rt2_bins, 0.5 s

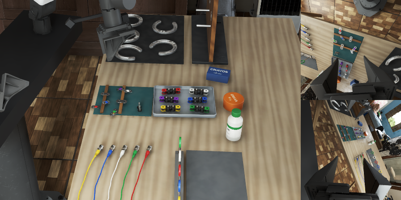R 218 -191 195, 67 53 -52, 73 -32 61, 75. L 376 97 145, 22 -15 -96, -49 84 -24, 75. Camera 835 -1192 1004, -19 77 -61, 97 24 0

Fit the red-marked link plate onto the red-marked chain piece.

0 128 128 128 128 128 128 0 154 106 117 182 105 83 0
